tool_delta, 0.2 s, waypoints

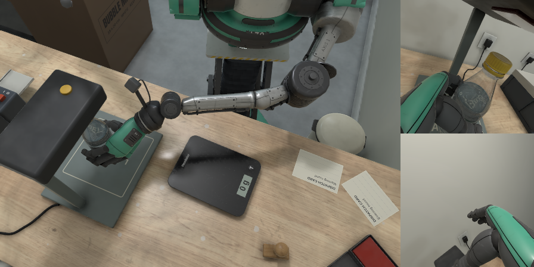R -257 272 378, -6 47 -88, -95 -30 -10, 96, tips 15 -12 123, 21 106 124, 4 106 125, -13 107 122, -28 104 102. L -259 645 320, -84 50 23, 27 0 96, 65, tips 15 -1 124, 21 -82 126, 4 -80 125, -12 -80 122, -27 -80 109. Camera 752, 1 88 47, 100 -1 0

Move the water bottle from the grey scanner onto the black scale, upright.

R500500500 L500500500500500500495t500499500i500505500m500505500r500505500l500504500
